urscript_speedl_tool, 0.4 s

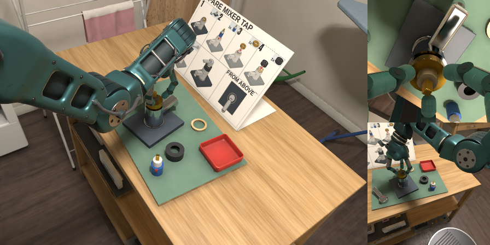R -24 635 686, 0 100 -1, 71 -1 -70, 37, tips 0 -27 152, 24 14 153, -23 13 152. Base. Camera 778, 7 73 68, 100 -9 0

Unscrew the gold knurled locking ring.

speedl(in_tool([0.000, -0.002, 0.006, 0.00, 0.00, 1.69]), a=5)
rq_move(190)
set_thumb([0.000, 0.000, 0.000])
set_index([0.000, 0.000, 0.000])
set_middle([0.000, 0.000, 0.000])
set_base([0.000, 0.000, 0.000])
